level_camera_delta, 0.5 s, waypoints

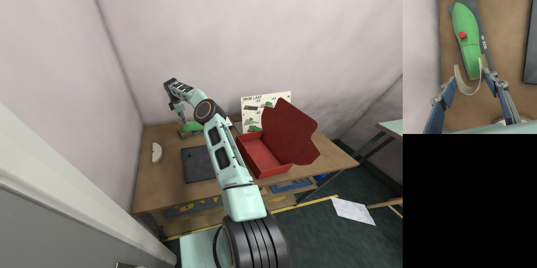R -136 568 768, 8 96 27, 47 21 -86, 63. Base. Head -13 43. Camera 1526, 0 68 73, 100 0 0

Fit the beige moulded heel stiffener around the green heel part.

R494535497503502495497
